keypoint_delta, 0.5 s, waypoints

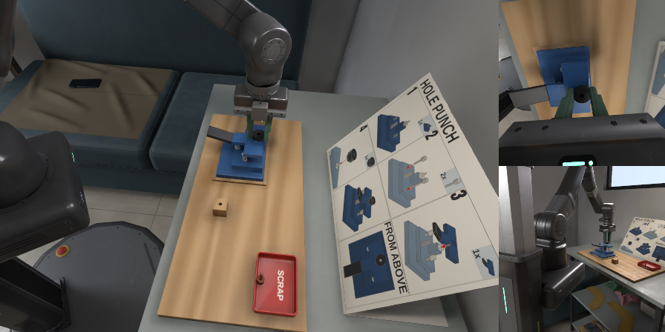R 36 472 493, 0 100 0, 100 0 -10, 27. Camera 1346, 2 77 64, 100 -3 0

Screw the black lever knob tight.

R501501500531499530465499469
